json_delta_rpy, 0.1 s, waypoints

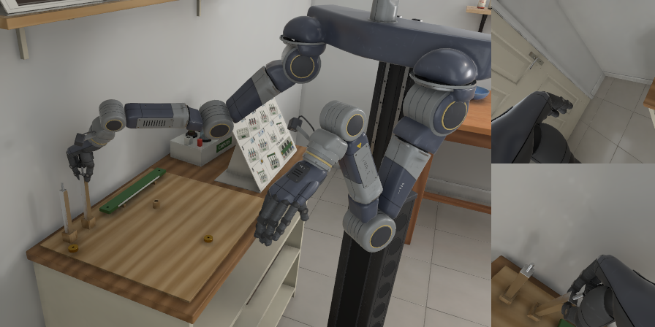R 623 -513 182, 0 0 -100, 51 -86 0, 4, tips 15 32 124, 16 58 125, 6 44 70, -10 40 61, -21 40 55. L 429 145 325, 0 0 -100, -100 0 0, 96, tips 15 12 123, 21 -106 124, 4 -106 125, -13 -107 122, -28 -104 102. Base. Camera 959 695 835, -55 -71 -45, -80 59 5

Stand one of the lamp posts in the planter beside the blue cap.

{"right": {"position": {"x": 0.0, "y": 0.0, "z": 30.0}, "rotation": {"roll": -0.3, "pitch": 0.0, "yaw": 0.5}, "grip": 0.00, "thumb": {"thumb_x": 1.3, "thumb_y": 14.5, "thumb_z": -4.6}, "index": {"index_x": 2.0, "index_y": -13.8, "index_z": -5.0}, "middle": {"middle_x": 0.0, "middle_y": 0.0, "middle_z": -3.0}, "ring": {"ring_x": 0.0, "ring_y": 0.0, "ring_z": -3.0}, "little": {"little_x": 0.0, "little_y": 0.0, "little_z": -2.0}}, "left": {"position": {"x": -0.1, "y": 0.0, "z": 1.0}, "rotation": {"roll": -0.1, "pitch": -0.1, "yaw": 0.0}}, "base": {"forward": 0.5, "left": 0.3, "turn_left": 0.0}}
